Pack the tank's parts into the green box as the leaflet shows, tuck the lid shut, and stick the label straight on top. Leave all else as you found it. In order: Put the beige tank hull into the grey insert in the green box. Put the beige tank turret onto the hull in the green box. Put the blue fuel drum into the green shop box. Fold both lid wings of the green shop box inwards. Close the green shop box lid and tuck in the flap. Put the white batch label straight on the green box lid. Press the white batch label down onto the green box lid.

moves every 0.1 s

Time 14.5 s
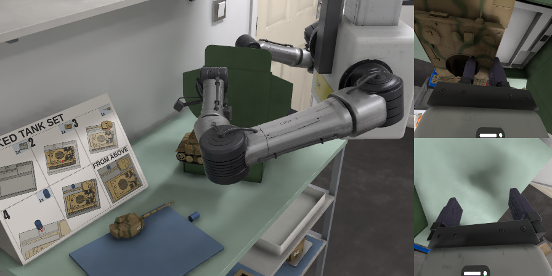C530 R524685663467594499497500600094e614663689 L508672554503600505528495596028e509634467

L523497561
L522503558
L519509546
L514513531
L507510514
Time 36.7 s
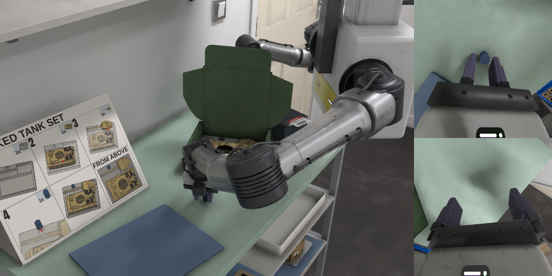C530 R524685663467594499497500600094e614663689 L499704525508594533597500475028e522629439

hold
L500500500500500500493
hold
L500500500500500500493
hold
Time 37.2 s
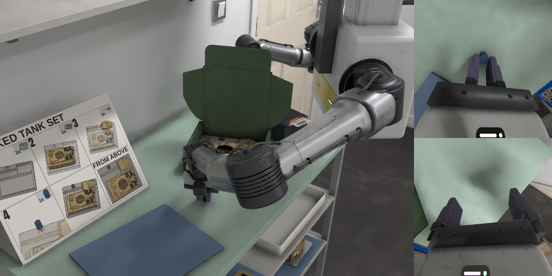C530 R524685663467594499497500600094e614663689 L499704525508594533597500475017e522629439

hold
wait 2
L500490500e499491499
L500478502
L502469512
L505466524
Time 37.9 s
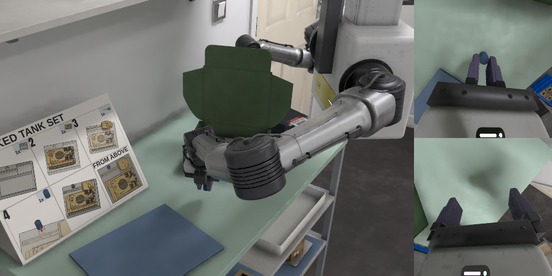C530 R524685663467594499497500600094e614663689 L500696527508594533597501476017e521624439

L508464537
L511464545e479481530
L513469550e477482537
L514473553e477486544
L516481555e478491549
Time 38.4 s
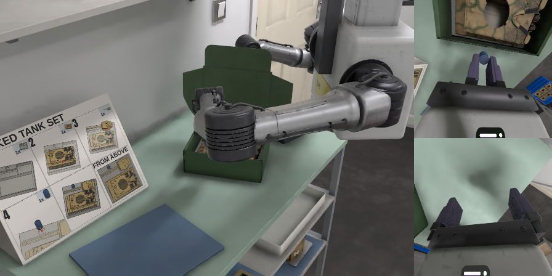C530 R524685663467594499497500600094e614664689 L507677554508594533597500476017e510615457

L516489557e480496553
L515500558500500500500e483501557
L513509558
L508517556
L503522552
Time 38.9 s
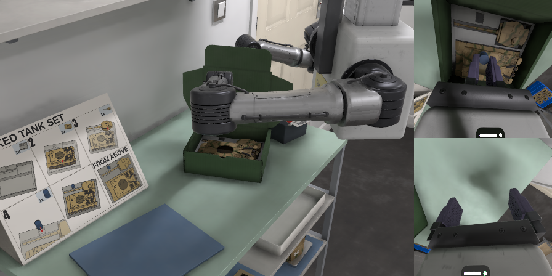C530 R524685663467594499497500600094e614663689 L514681585509594532597500475017e503617487

L499523540
L496519527
L496511513
hold
hold
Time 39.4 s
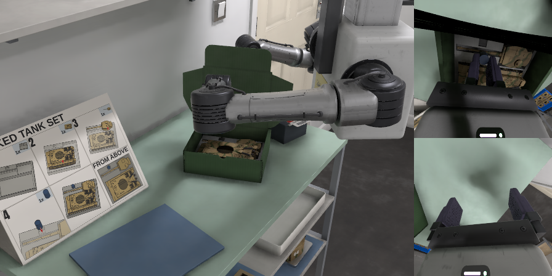C530 R524685663467594499497500600094e614663689 L513687595508594533597500476017e503624501

hold
hold
L501509506500501500500e501504509
L502517512e502509514
L502518513501500500500e502510512
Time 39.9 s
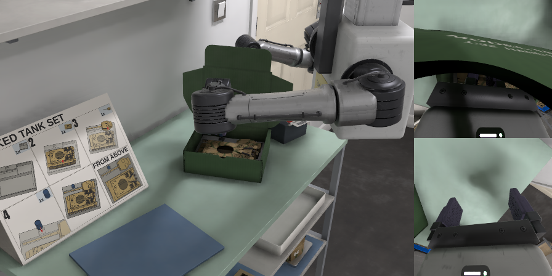C530 R524685663467594499497500600094e614663689 L514691597509594533597500475017e504626504

L501515510e502509508
L500512505
L500509502
L500508500
L500508500
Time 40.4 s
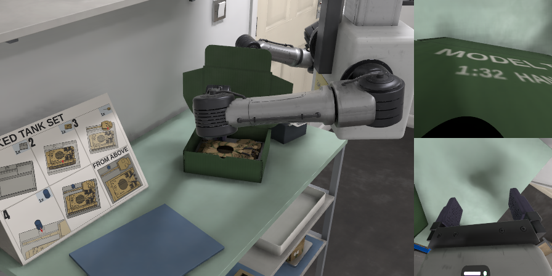C530 R524685663467594499497500600094e614663689 L514698600508594533597500475017e505630506

L500508500
L500508500500500500510
L500505500500500500507
hold
hold
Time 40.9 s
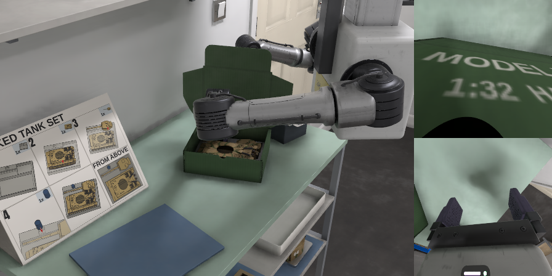C530 R524685663467594499497500600094e614664689 L514700600508594534597500475024e505632507

hold
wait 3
L499483494
L497465487
L495453481
L496451478e496468475
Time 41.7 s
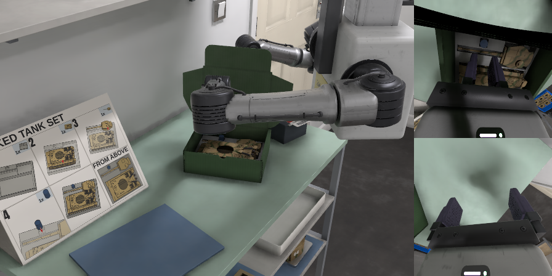C530 R524685663467594499497500600094e614664689 L512685594508594534597501475024e503624500

L499462477e498474475
L502478473e499483471
Re499503501 L506490459e502489458
L509492444e506491445
L511493436e512492436
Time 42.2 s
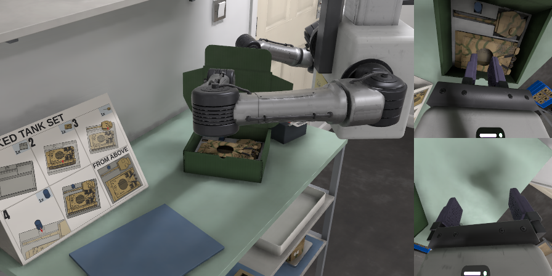C530 R524685663467594499497500600094e614663689 L515675572508594534597501475024e504614480

L512496434e517495435
Re500500500 L513495434e523493434
L512495437e528492438
L510497448
L507497462
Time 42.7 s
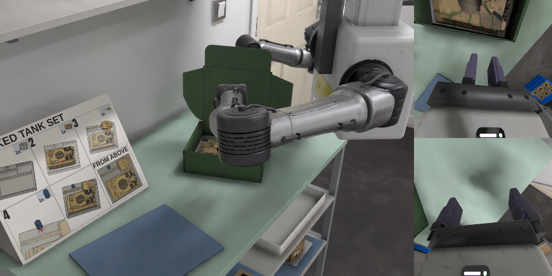C530 R525685663467594499497500600094e614664689 L520672542508594534597501475024e516611447

L504499480
L501500494
hold
hold
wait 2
L499500499
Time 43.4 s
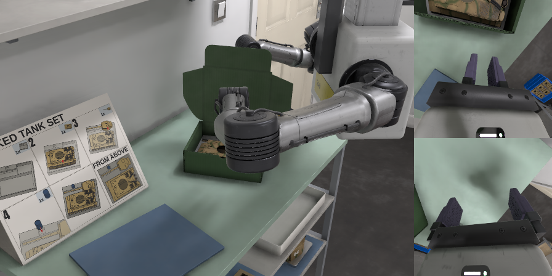C530 R524685663467594499497500600094e614663689 L521672537508594533597500475024e519611441

hold
hold
hold
Le501507497
Le503523496
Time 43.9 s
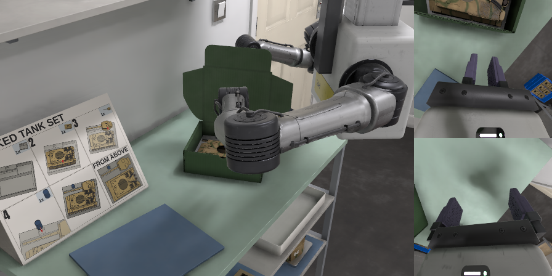C530 R524685663467594499497500600094e614664689 L520672536508594534597500475024e519612441

Le504533496
Le505536497
Le506536498
Le506535500
Le507536502
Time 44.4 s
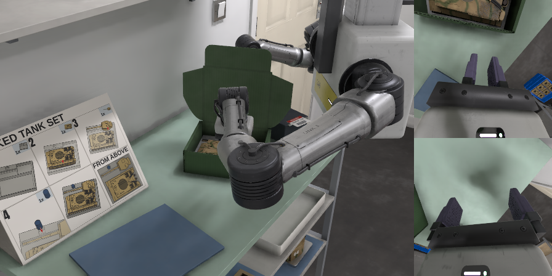C530 R524685663467594499497500600094e614663689 L520672536508594534597500475024e522631439

Le508538503
Le508536506
Le508535508
Le509535510
Le510536512
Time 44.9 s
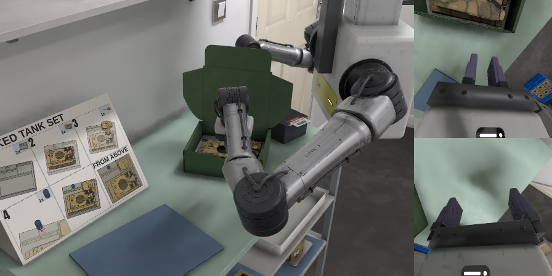C530 R524685663467594499497500600094e614663689 L520672536509594534597500475024e527650443

Le510534514
Le507523510
hold
hold
hold
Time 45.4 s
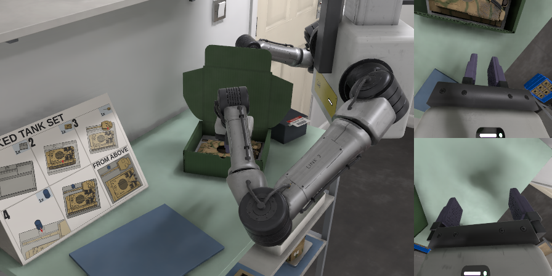C530 R524685663467594499497500600094e614663689 L520672536509594534597500475024e530660447

hold
hold
B500501496
B502503487
B505505477
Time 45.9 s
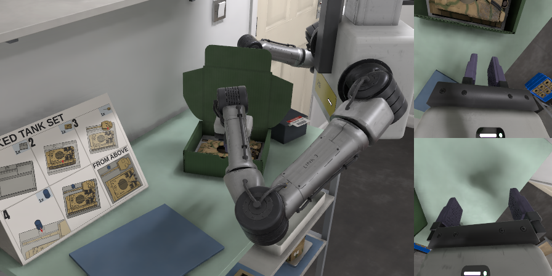C530 R527685664467595500499500600094e616663688 L520672538509594533596500473024e528660447

B507508467
B508512457
B509514449
B511516442
B511519435
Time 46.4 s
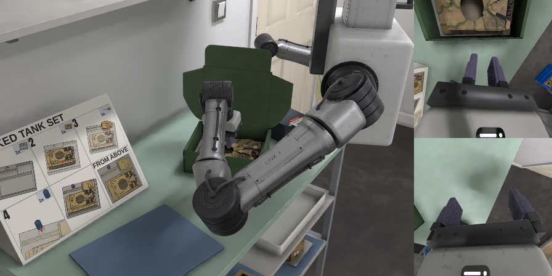C530 R543685670468594506518500598094e634663678 L513672547515594531589500455024e506660455

B511522429
B511524425
B510526422
B509527420
B508527420
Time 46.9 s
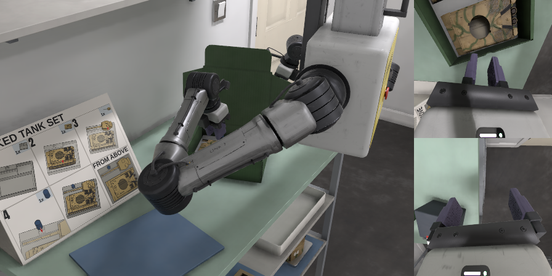C530 R573685669471594515545500589094e661663651 L508672559524594525573500431024e476660474

B505527420
B503527422
B502526425
B501524430
B499522436
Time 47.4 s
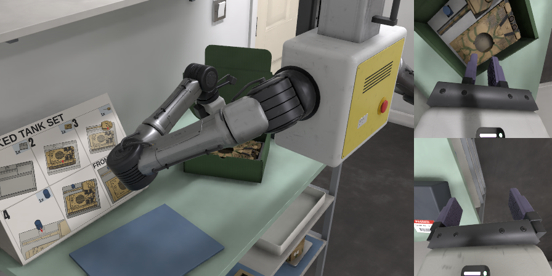C530 R603685657476594522568500573094e683663615 L510672570530594518551500414024e455660498

B498519443
B498516450
B498513458
B498510468
B498507478
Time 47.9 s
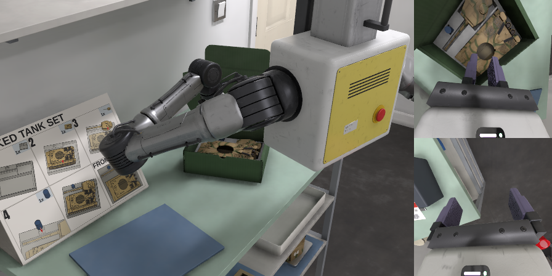C530 R619685646480594526579500562094e692663589 L514672575532594513537500407024e447660514

B498504488
hold
hold
hold
hold
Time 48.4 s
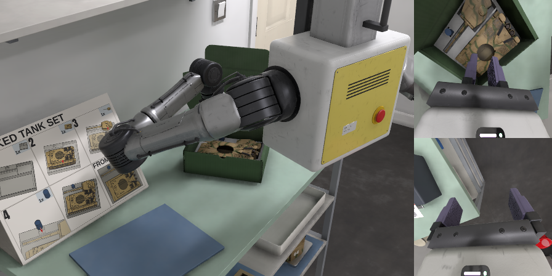C530 R621685645480594526580500560094e693663585 L515672575532594512535500406024e447660516

hold
hold
hold
hold
hold
R500498500
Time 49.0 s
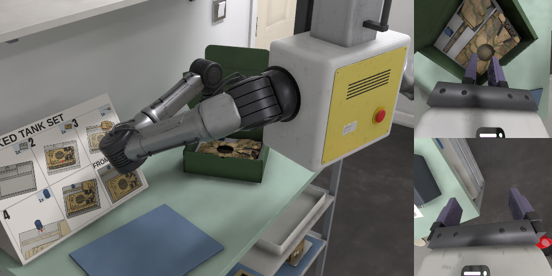C530 R621685644480594526580500560094e693663585 L515672575532594512535500406024e447660516

R500496500e500496500 Le501498498
R500495500e500494500
R500494500e500493499 L500501500e501496497
R500493500e500493500 Le501496496
R500491500e500491500 Le501495496
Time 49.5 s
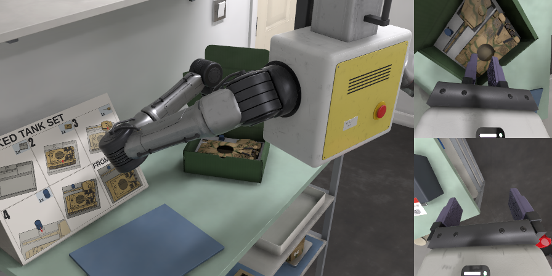C530 R621682644480594526580500560094e693660585 L515672575532594512535500406024e447658515

R500490500e500490500 Le502495495
R500488500e500488500 Le502494495
R500487500e500487500 Le502493494
R500487500e500486500 Le502492494
R500485500e500485500 Le503491494
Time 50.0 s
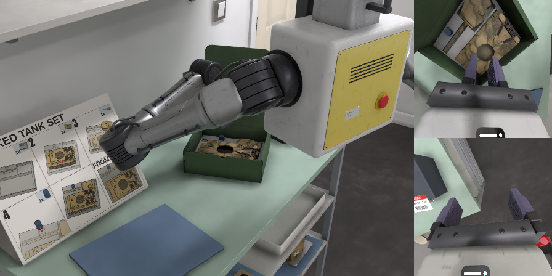C530 R621675644480594526580500560094e694654585 L515672575532594512535500406024e448655512

R500484500e500484500 Le503490493
R500483500e500483500 Le503490493
R500482500e500482500 Le503489493
R500481500e500481500 Le504488493
R500480500e500480500 Le504487492
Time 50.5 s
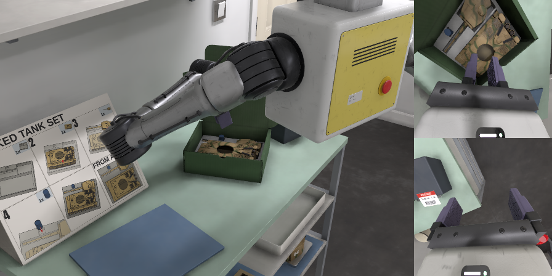C530 R621665644480594526580500560094e693644586 L515672575532594512535500406024e450649508

R500480500e500479500 Le504487493
R500479500e500479500 L500501500e504487493
R500478500e500479500 Le504487493
R500477500e500479501 Le504486494
R500477500e500479501 Le504486494
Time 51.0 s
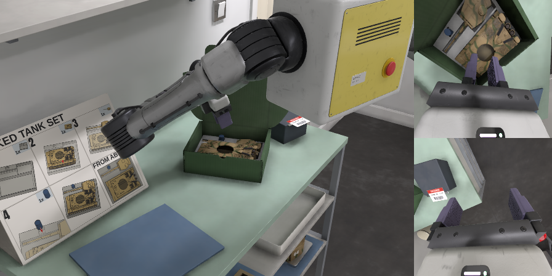C530 R621653644480594526580500560094e694633586 L515672575532594512535500406024e452642505

R500477500e500479501 Le504486494
R500477500e500478501 Le505486494
R500478500e500478501 Le505485495
R500478500e500478500 Le505485495
R500479500e500479500 Le505485496
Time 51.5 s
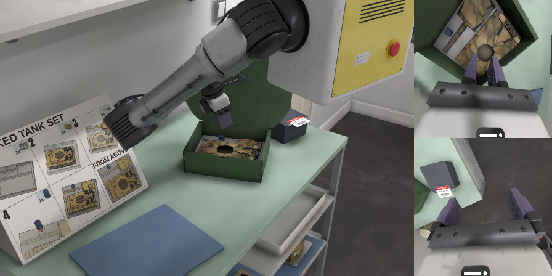C530 R621640644480594526580500560094e694621586 L515672575532594512535500406024e454634502

R500479500e500479500 Le505485496
R500479500e500479500 Le505485496
R500479500e500479500 Le505485497
R500479500e500479500 Le505485497
R500479500e500479500 L500499500e505485497
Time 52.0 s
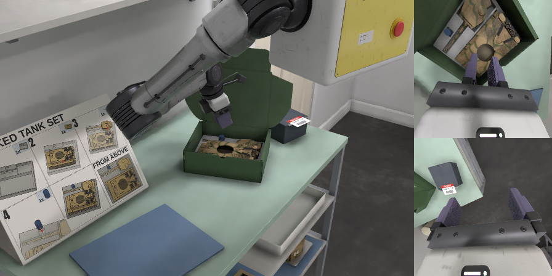C530 R621630644480594526580500560094e694609586 L515672575532594512535500406024e457626500

R500480500e500479500 Le505485498
R500480500e500480500 Le505485498
R500480500e500480500 Le506486498
R500480500e500480500 Le506486498
R500481500e500480499 Le505485499
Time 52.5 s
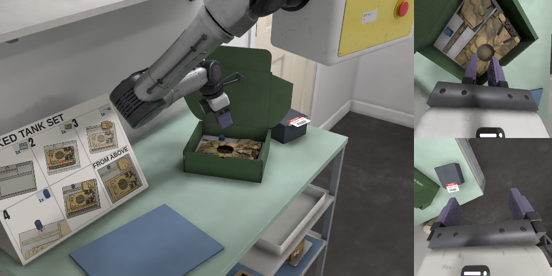C530 R621618644480594526580500560094e694598586 L515672575532594512535500406024e460618499

R500483500e500480498 Le506485499
R500484500e500481498 Le506485500
R500485500e500482498 Le506486500
R500485500e500485499 L500499500e505488500
R500486500e500487500 L500499500e504490500
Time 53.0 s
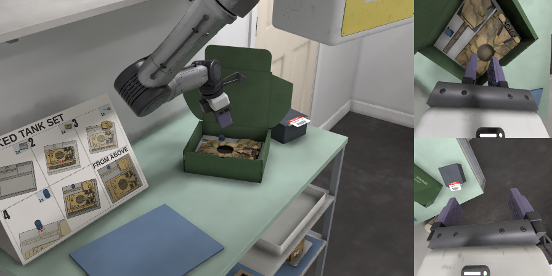C530 R621609644480594526580500560094e693588585 L515672575532594512535500406024e463610499

R500488500e500488500 Le503491500
R500489500e500489500 Le503492500
R500491500e500491500 Le503493500
R500492500e500492500 Le502494500
R500493500e500493500
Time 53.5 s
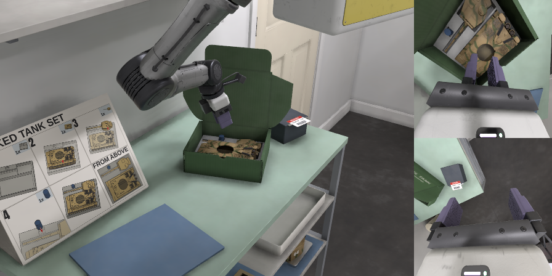C530 R621605644480594526580500560094e693583585 L515672575532594512535500406024e465606499

R500494500e500495500
R500496500e500497500 L500499500
Re500498500
R500499500
hold
hold
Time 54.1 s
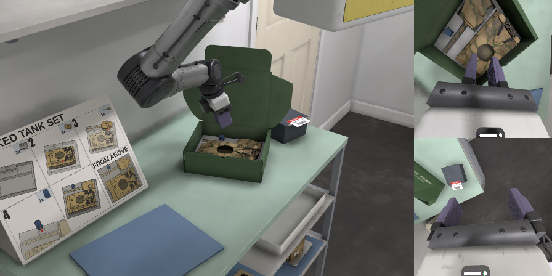C530 R621603644480594526580500560094e693581585 L515672575532594512535500406024e466605499

Le503503498
Le512510492
Le521517486
L501500500e526520485
Le529519487
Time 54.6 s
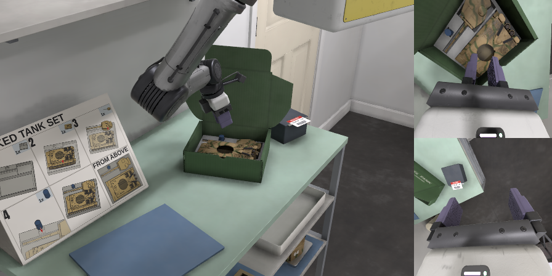C530 R621603644480594526580500560094e694581585 L515672575532594512535500406024e473611494

Le530518488
Le532517489
Le534517491
Le535515493
L500500501e536514495
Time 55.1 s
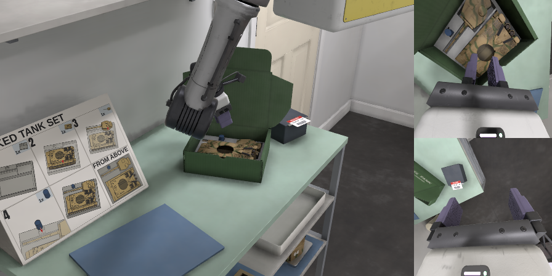C530 R621603644480594526580500560094e694581585 L515672575533594512535500406024e491620489

Le536511498
L500500500
hold
Le503501500
hold
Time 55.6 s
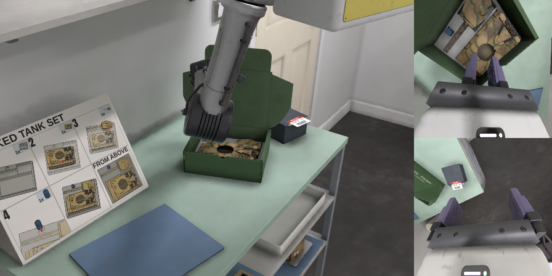C530 R621603644480594526580500560094e693581585 L515672575532594512535500406024e500623488

hold
R496498515499495498460 L487493493501503502506
R490498529498490495460 L473485485501506503500
R482500533498487494460 L459477482500507504500
R475505526497486494460 L452472480500507504500
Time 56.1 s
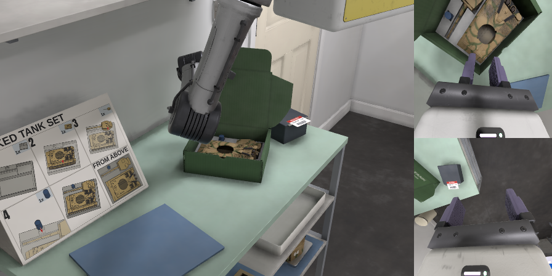C530 R616603655483596521570497572077e692574599 L502665569529595510527502404030e492620483

R469511509497486494460 L448469482500508505500e465484486
R465517491497487494460e478499530 L447468487500509505500e466483492
R463522472497487495466e475520517 L449467496500509505500
R461525458497487496500e473532507 L450467505500510505500
R464525452497489497500 L458469518500511506500
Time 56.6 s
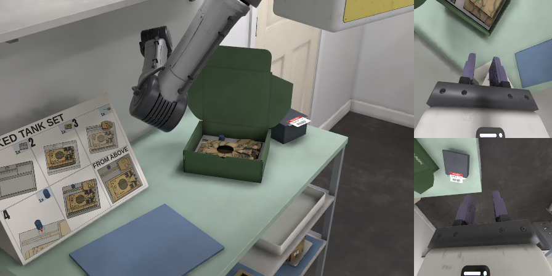C530 R598613647489599512552495585037e680576614 L477649566522597507512505401030e473611482

R467524449497491497500 L468474531499511506500
R471523448498492497500 L483481544499511506500
R472523447498492498500 L495486554499512506500
R474523446497492498500 L506492558499511505500
R474523445497493498500 L515497559499509505500
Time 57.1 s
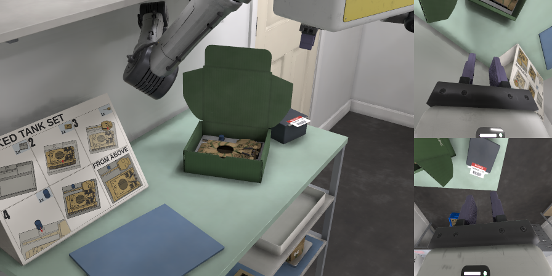C530 R582626619492600506537497593030e665595609 L469639590512599502490503401030e467604509

R474523445498493498500 L522502556499508505500
R476522448498493498500 L527505552499508504500
R479519458497493499500 L526505540500507503500
R483515471498494499500 L522505528500506503500
R491508485 L513504513
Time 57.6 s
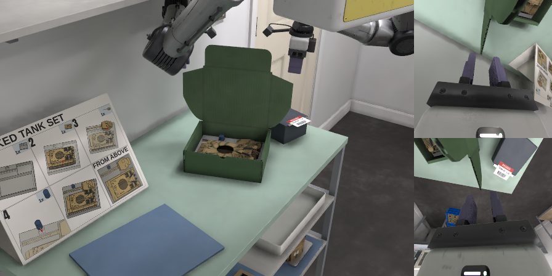C530 R568637594495600502525499597030e650610600 L483641615505600498475500403030e476599533

R497502496499499500500 L505501504
hold
hold
hold
R496511501 L505511499
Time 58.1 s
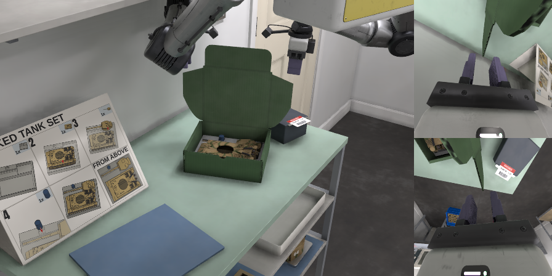C530 R568638594495600501524500597030e650610600 L483642615505600499475500403030e477599534

R492522503 L509521499
R493526502 L508525498
R496523501 L504522499500500500470e510507499
R498520500 L501514500
R499517500
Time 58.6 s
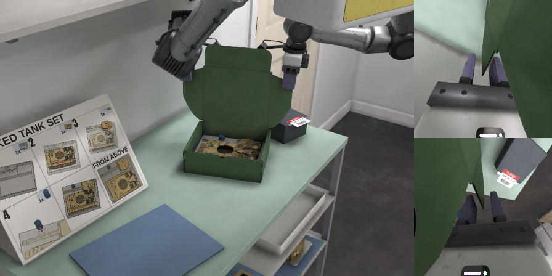C530 R566649594495600501524500597030e649612598 L486652615505600499475500403030e481602534

R499510500
hold
hold
R500500501500501500470
hold
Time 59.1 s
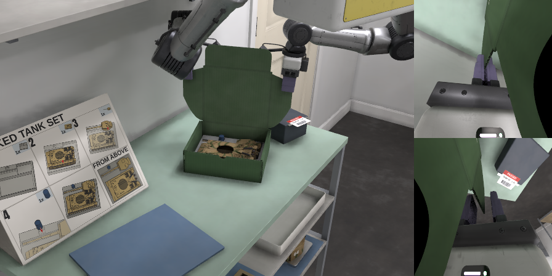C530 R565652595495600501525500597030e649612597 L486652615505600499475500403003e481602534

R500500500500500500500
hold
hold
hold
hold
hold
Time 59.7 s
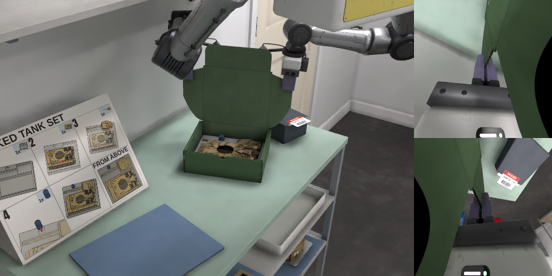C530 R565652594495600501525500597003e649612597 L486652615505600498475500403003e481602534

R499500498500506500500 L500500497501494500506
R498500495500513500506 L500500494501487500500
R496500491500518500500 L500500491500482500500
R495500491500522500500 L500500490500479500500
R494500491500524500500 L501500489500477500500
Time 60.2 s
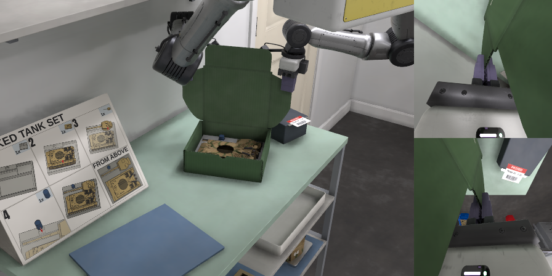C530 R564652591496600503548500588003e647615590 L485652611505600500500500400003e482605530

R493500491500524500500 L502500489500476500500
R492500491500524500500 L504500489500475500500
R492499492500524500500 L505500490500475500500
R491499493500524500500 L505500490500476500500
R490500494500524500500 L506500491500476500500
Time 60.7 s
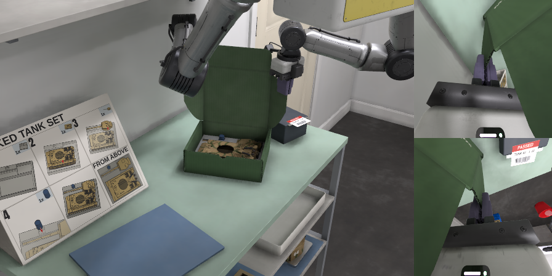C530 R560652587497600505581500558003e641621577 L487652606505600502543500410003e486611523

R489500495500524500500 L507500491500476500500
R489500495500524500500 L508500491500476500500
R489500495500524500500 L508500491501476499500
R488500495501523500500 L508500491502477499500
R488501495502523500500 L509501491502477499500
